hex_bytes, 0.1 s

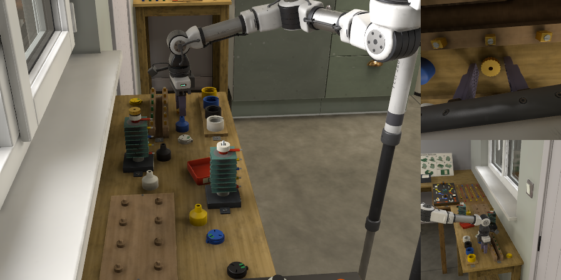R -96 721 1531, 1 100 0, -25 0 97, 42. Base. Camera 737, 0 48 88, 100 0 0

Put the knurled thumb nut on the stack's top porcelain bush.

800800800800800800C8F800800800
